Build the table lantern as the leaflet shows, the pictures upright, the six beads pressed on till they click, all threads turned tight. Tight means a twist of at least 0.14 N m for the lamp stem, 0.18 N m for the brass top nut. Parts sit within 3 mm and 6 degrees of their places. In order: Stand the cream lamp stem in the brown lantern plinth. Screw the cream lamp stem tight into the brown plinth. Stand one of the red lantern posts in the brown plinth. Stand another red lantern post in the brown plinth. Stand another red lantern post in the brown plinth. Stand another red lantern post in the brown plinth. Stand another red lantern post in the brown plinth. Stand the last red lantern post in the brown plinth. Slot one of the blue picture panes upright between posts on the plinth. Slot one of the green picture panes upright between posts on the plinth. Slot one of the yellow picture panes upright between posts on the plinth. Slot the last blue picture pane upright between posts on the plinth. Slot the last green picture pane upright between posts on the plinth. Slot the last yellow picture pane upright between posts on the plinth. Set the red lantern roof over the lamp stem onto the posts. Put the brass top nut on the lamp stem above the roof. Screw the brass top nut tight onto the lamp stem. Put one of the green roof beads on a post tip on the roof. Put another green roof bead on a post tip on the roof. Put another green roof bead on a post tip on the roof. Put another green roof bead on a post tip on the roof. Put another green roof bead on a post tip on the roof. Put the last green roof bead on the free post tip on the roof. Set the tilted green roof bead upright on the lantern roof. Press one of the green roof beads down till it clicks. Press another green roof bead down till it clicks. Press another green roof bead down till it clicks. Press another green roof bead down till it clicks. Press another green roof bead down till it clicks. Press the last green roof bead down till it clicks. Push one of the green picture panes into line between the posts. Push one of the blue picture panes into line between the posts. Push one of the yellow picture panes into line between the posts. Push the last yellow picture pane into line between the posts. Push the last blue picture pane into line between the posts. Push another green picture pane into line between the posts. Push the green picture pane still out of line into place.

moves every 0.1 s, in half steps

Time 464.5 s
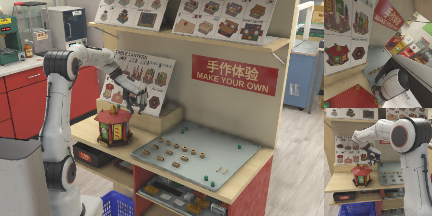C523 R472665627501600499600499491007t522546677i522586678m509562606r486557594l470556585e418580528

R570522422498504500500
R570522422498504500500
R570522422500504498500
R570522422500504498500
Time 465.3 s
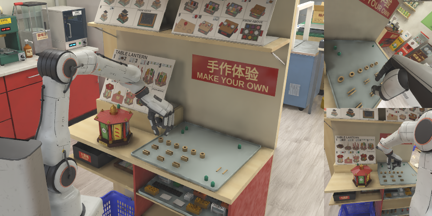C523 R503675593499600499599500486007t522546677i522586678m509562606r486557594l470556585e421575511

R570522422498504498500
R570522422498504498500
R572522422500506498500
R569522423
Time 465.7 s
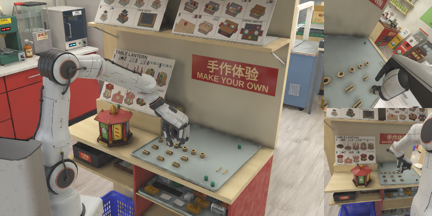C523 R519681576499600500598501482007t522546677i522586678m509562606r486557594l470556585e423575507

R569522423500504498500
R569524423
R571522424498504498500
R569522423498504498500
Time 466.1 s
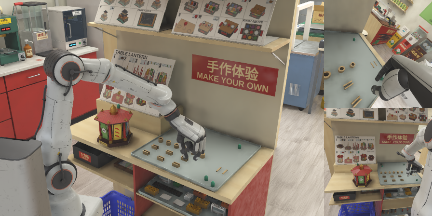C523 R534686559499600500598501480007t522546677i522586678m509562606r486557594l470556585e427575506

R567522425500504498500
R559518436500504498500
R548516450
R528516471499502496500
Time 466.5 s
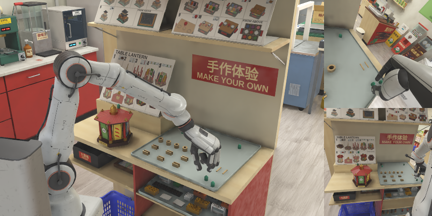C523 R546691546498600501598502478007t522546677i522587678m509562606r486557594l470556585e433576506

R510514488
R503506496
R502502498
hold
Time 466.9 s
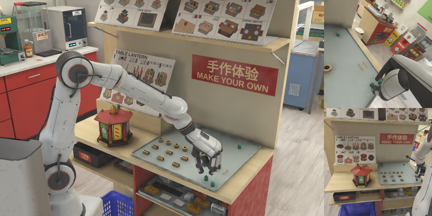C523 R547692545500600500597500478007t522546677i522587678m509562606r486557594l470556585e434577506

hold
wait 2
R498500500
R496500501
hold
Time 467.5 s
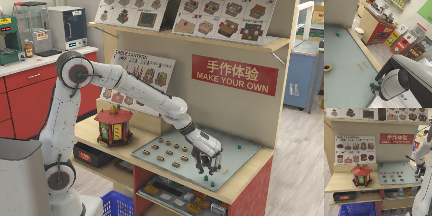C523 R547693546500600500597500478007t522546677i522587678m509562606r486557594l470556585e434577506

R498498502
hold
hold
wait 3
R500512498
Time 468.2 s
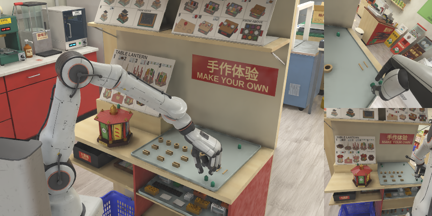C523 R547693546500600500597500478007t522546677i522587678m509562606r486557594l470556585e434577506

R501524496
R500530498
R500524500
R498514500
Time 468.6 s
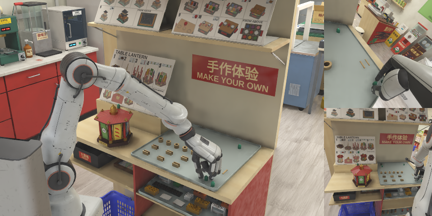C523 R547699546500600500598500478007t522546677i522587678m509562606r486557594l470556585e437578508

hold
hold
Rt499504500i500497500
Rt500506500i501495500
Rt500506500i501494500
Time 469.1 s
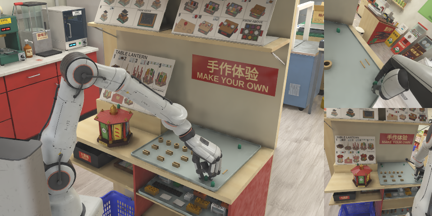C523 R547699545500600500597500478003t521549677i522584679m509562606r486557594l470556585e438578508

Rt500502499i500497499
Rt501507497i501493497m500500498r500500498l500500498
Rt501512496i501489496m500499495r500500496l501500496
R498496500t501513496i502488496m500500495r500500496
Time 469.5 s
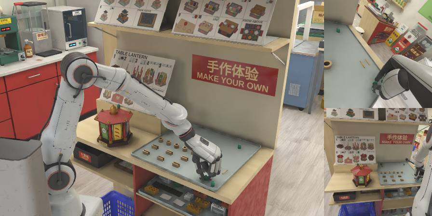C523 R547699545500600500597500478001t521550676i523583678m509562603r486557592l470556583e438578508

R498486500m500500495r500500496l501501496
R500474500m500500495r500500496l501501496
R500470500m500500496r500500496
R498474500m500500496r500501496l500501497
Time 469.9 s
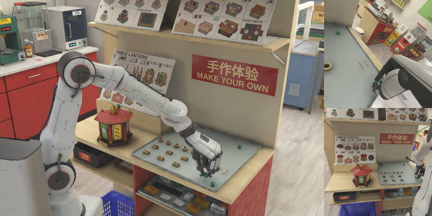C523 R547695545500600500597500478000t521551676i523582678m509562597r486557587l470557578e436577507

R498482500m500500496r500501496l500501497
Rm500500496r500501496l500501497
Rm500500496r499501496l500501497
hold
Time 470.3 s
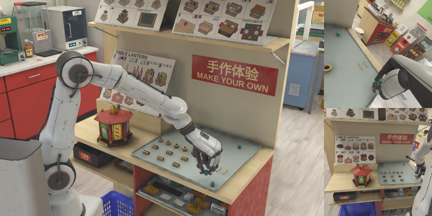C523 R547693545500600500597500478000t521551676i523583678m509562592r486558582l470559574e435577506

R498498500m500501497r499502498l500501498
R493490505
R482480511
R461476523
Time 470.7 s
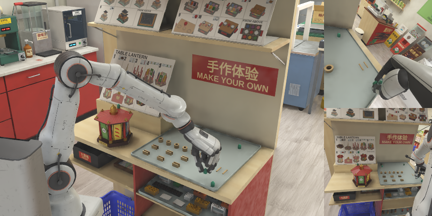C523 R545691547500600500597500478001t521551676i523583678m509563589r486560580l469560572e433576506

R440478538
R424478547498500500500
R417476552
R415476553
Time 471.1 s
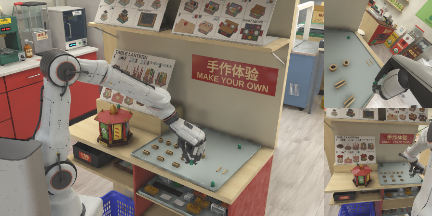C523 R530686556501600500597499477001t521551676i523583678m509563589r486560580l469560572e423574503

R414476555500500502500
R414476555
R414476555498500502500
R412478555
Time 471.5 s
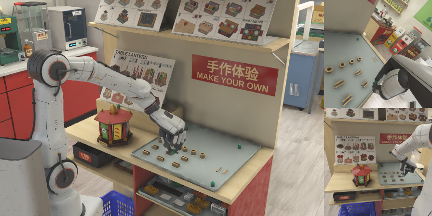C523 R511680568503600499597497477001t521551676i523583678m509563589r486560580l469560572e417574500

R414476555t502512496m500501500r500501499
R414476555
R415478553499498504500
R414476555
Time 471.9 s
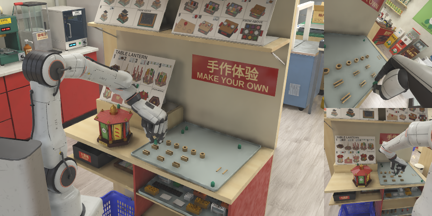C523 R493675580503600498597497477002t521551676i523583678m509564589r486561579l469560572e414573499

R412474557500500502500
R414476555500500502500
R414478555
R414476555
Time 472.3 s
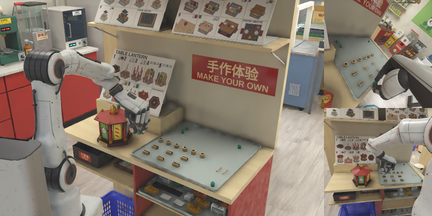C523 R474670592504600498597496477002t521551676i523583678m509564589r486561579l469560572e414574502

R414476555500500502500
R414476555
R414478555
R414478555497498504500
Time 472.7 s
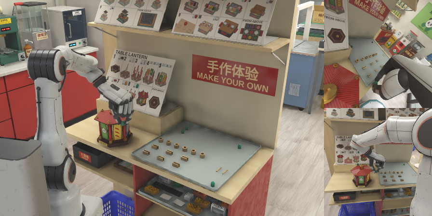C523 R455665604504600498597496477002t521551676i523583678m509564589r486561579l469560572e413574509

R419478552
R433482544500500502500
R449488531
R472498517t503512497
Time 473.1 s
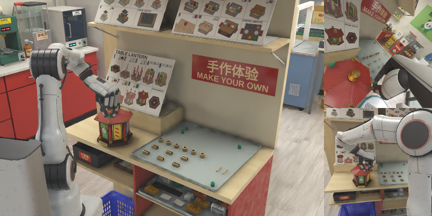C523 R440661614504600496597495477002t521551676i523583678m509564589r486561579l469560572e411576518

R491508506
R500510502
R500506500
R500502498
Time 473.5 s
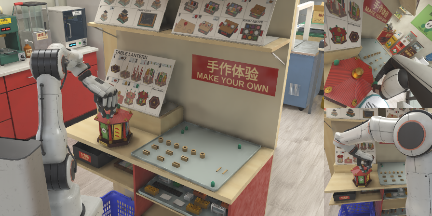C523 R438662615503600496597496478002t522551676i523583678m509564589r486561579l469560572e410577520

hold
hold
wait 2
R503498496
hold
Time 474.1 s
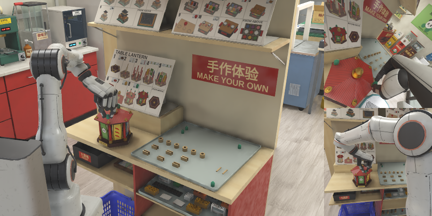C523 R438663615503600497597496478002t522551676i523583678m509564589r486561579l469560572e411577519

R503500496
hold
hold
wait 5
R501502496
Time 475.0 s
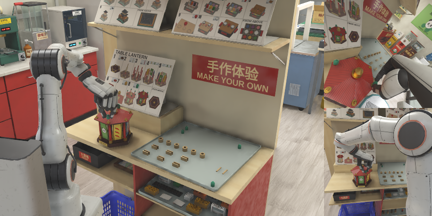C523 R438663615503600497597496478002t522551676i523583678m509564589r486561579l469560572e411577519

R499506496
R498508498
R500508498
R502508498
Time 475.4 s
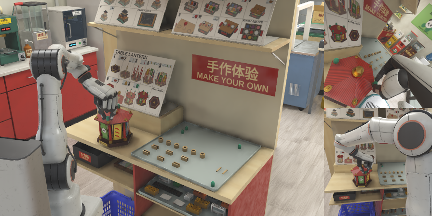C523 R438665614503600497597496477002t522551676i523583678m509564589r486561579l469560572e411577519

R502508498
R500510498
R500498498
hold
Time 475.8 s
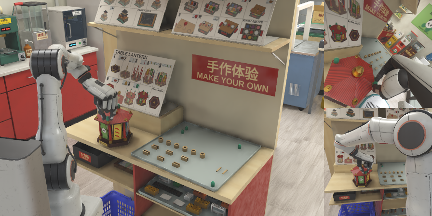C523 R438665614503600497597496477002t522551676i523582678m509564589r486561579l469560572e410577519

R502500498
hold
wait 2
Rt501509497i501492497
Rt500503499i500497499
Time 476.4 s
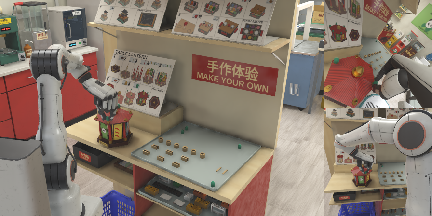C523 R438665614503600497597496478002t522550676i523583678m509564589r486561579l469560572e411577519

Rt500499500i500501500
Rt500499500i500501500
Rt500499500i500502500
Rt501498500i500502500
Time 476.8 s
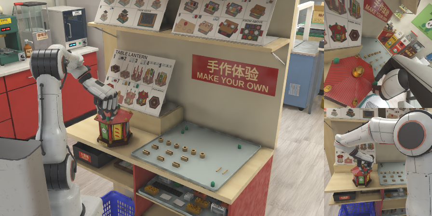C523 R438665614503600497597496478005t522548677i523585678m509564589r486561579l469560572e411577519

Rt500496500i499504500
Rm500500501r500500501l500500501
Rm500501505r500496504l500499502
Rm500498509r500497509l501497507
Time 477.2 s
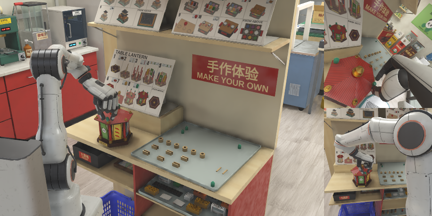C523 R438665614503600497597496478011t522544677i522589678m509564593r486558582l469559574e411577519

Rm500495508r500499506l501498505
Rm499498508r500500504l501498507
Rm499500507r500500503l501499506
Rm500502505l501499505
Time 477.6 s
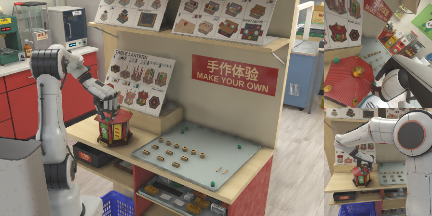C523 R438665614503600497597496478009t522544677i522589678m509561603r486557589l470556583e411577519

Rt499500500m500501503r500500503
R500496498r500500503
R502478498r500500503
R506460499t500502500i500498500
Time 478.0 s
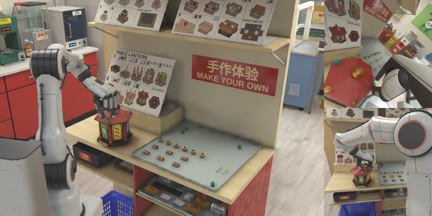C523 R438662615503600497597496478010t521544677i522589678m509562605r486557593l470555584e411577519

R525454497500498500500t500503499
R548462495500496500500t501507498i501494498m500500497r500500498l500500498
R576486496500496500500t500501500i500499500m500500501r500500501l500500501
R596512496500494500500t500503499i500497499m500500499r500500499l500500499
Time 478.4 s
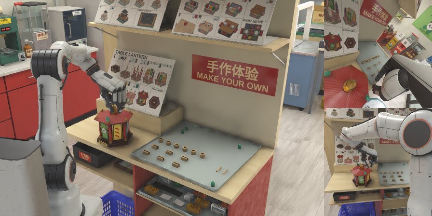C523 R451657614503600496598496480004t522549676i523585677m509562605r486557593l470555584e413576516

R607524494502494502500t500506498i500494498m500500496r500500496l501501497
R605524493502494500500t500498501i500502501m500500501r500500501l501500501
R605524493502494498500t500498501i500502501m500500502r500500502l500500502
R605524495502492498500t500502500i500498500m500500499r500501499l500500499
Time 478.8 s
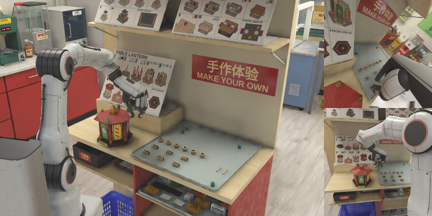C523 R474662613501600497599498485003t522549676i523584677m509562604r486557593l470556584e417576517

R605524495502492498500t499497501i499502501m500500501r500500501l500500501
R605524495502494498500
R605524493502494498500t500496501
R605524495502494498500i500501500
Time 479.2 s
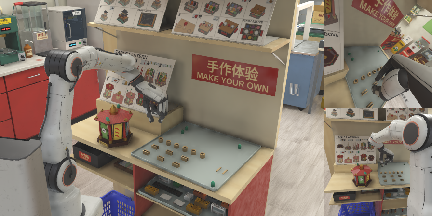C523 R498668613501600497600499491006t521547677i522586678m509562605r486557594l470555585e423578520

R605524495502494498500
R605524495502494498500
R605524495503494496500
R603524495505494497500
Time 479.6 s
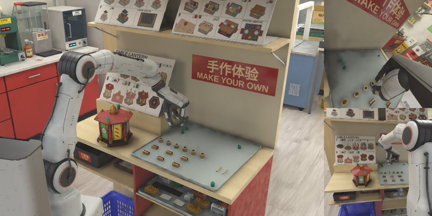C523 R521673612500600497600500496006t521547677i522586678m509562605r486557594l470555585e432581526

R605524495504494499500
R607524496502492498500
R605526495502492498500
R603524495502494498500
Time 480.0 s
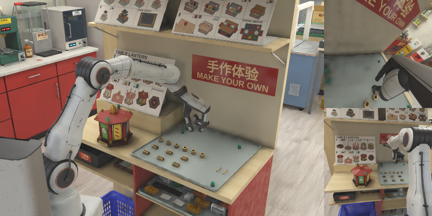C523 R544679611499600498600501501006t521547677i522586678m509562605r486557594l470556585e444587531

R602524497503494496500
R604524497503494496500
R605524495502494498500
R607524496504494499500
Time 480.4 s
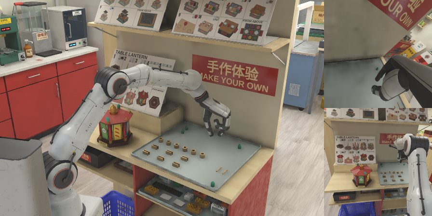C523 R568684611499600498600501506006t521547677i522586678m509562605r486557594l470556585e458598536

R604524497504494499500
R602524497503494496500
R592522497503494496500
R576518498503494496500
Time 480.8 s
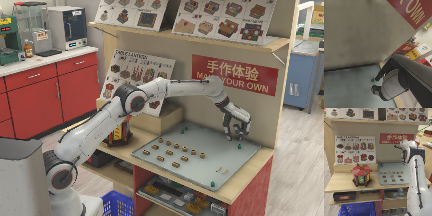C523 R589689610499600499599502511006t521547677i522586678m509562605r486557594l470556585e473615540

R549516501
R522516502
R506510503502500498500
R502502500
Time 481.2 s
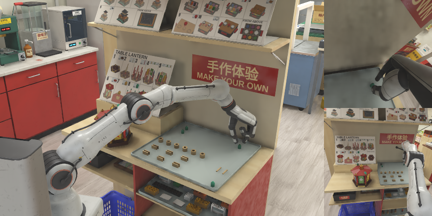C523 R594692610499600500599501512006t521547677i522586678m509562605r486557594l470556585e478624541

hold
hold
hold
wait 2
R496498499
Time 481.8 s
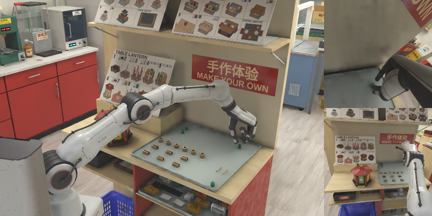C523 R595693610500600500599500512006t521547677i522586678m509562605r486557594l470556585e478624541

R494496501
hold
hold
hold
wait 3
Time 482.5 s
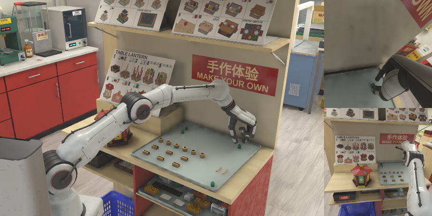C523 R594692610500600500599500512006t521547677i522586678m509562605r486557594l470556585e478624541

R496510497
R497522495
R498526498
R498522498
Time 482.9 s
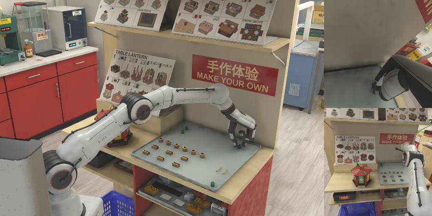C523 R594697610499600500599501512006t521547677i522586678m509562605r486557594l470556585e478624541

R496512497
hold
hold
R498498500t500503500i500497500
Rt500505500i501495500
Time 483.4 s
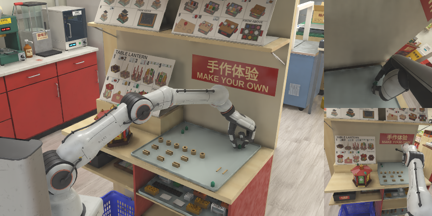C523 R594699610500600500599500512005t522547677i522586678m509562605r486557594l470556585e478624541

Ri501494500
Rt500501499i500498499
Rt500505498i500494497m500500499r500500498l500500498
Rt501510497i502490496m500499495r500500496l501500496
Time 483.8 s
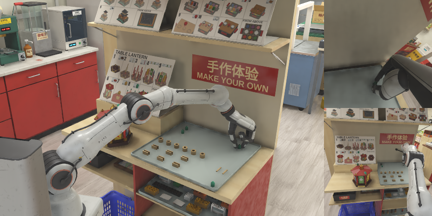C523 R594699610500600500599500512002t522549676i522583678m509562605r486557593l470556584e478624541

R498494498t501513496i502488496r500500496l501501496
R498484498m500500495r500500496l501501496
R498472498m500500495r500500496l501501496
R498466500t501511497r500500496
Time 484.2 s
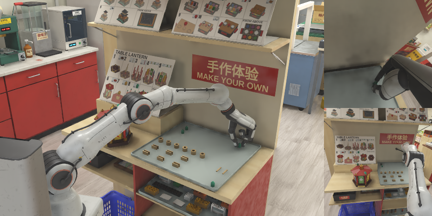C523 R594696610500600500599500512000t522551676i523582678m509562598r486557587l470557579e478624541

R498470500m500500496r500501496l500501497
R496482499m500500496r499501496l500501497
hold
Rm500500496r499501497l500501497
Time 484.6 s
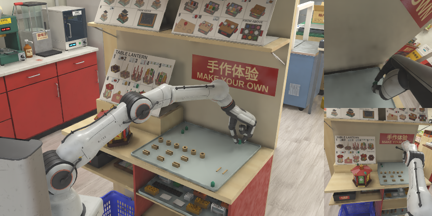C523 R594692610500600500599500512000t522550676i523582678m509562594r486558583l470558575e478623541

R498496498
Rm500501497r500502498l500501498
R490488498
R475478501m500502498r500502499
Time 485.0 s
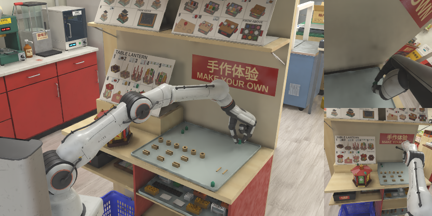C523 R593692610499600500599501512001t522550676i523582678m509563590r486559580l469559573e477622541

R448474505500502500500
R422476506
R403474506498504500500
R395472507498504500500
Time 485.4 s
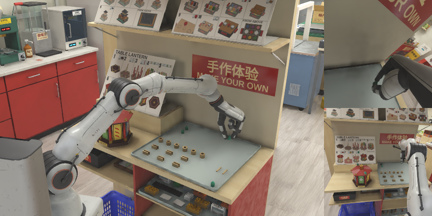C523 R578687611500600500599500510002t522550676i523582678m510564589r486560580l469559572e466606538

R393474508498504500500
R391476508498504502500
R393476508498504502500
R393474508
